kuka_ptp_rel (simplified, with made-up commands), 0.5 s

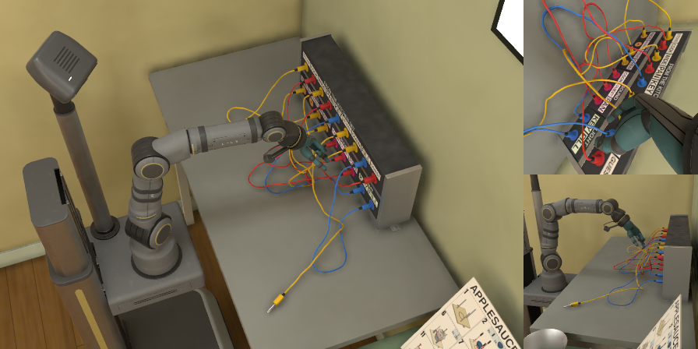R joints -36 3 -43 88 6 45 -87, 551 -63 188, 47 -61 -63, 55 77 -34, 18, tips 12 18 105, 13 61 105, 5 36 62. Torso joints 389. Base. Camera 9 -1135 1580, 20 61 -77, 94 -34 -2

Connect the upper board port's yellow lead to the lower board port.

PTP_REL {A1 2.31, A2 -6.15, A3 4.54, A4 9.12, A5 -28.56, A6 -0.20, A7 39.51}
GRIP(18.2)
